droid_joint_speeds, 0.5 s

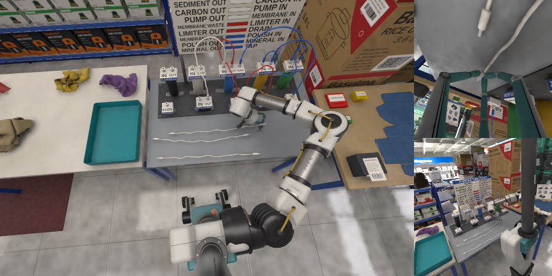R joints 113 49 -121 97 -109 97 -126, 548 -409 801, 0 -61 -79, 99 -8 6, 6, tips 0 -13 198, 3 7 196, -4 6 196. Torso joints 242. Base. Camera 156 -16 1739, 35 -5 -93, -16 -99 0

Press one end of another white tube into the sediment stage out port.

[0.24, 0.20, 0.30, 0.18, 0.14, -0.06, 0.26, 0.83, 0.000, 0.000, 0.000, 0.000, 0.000, 0.000, 0.000, 0.000, 0.000, 0.000, 0.000, 0.000, 0.000]
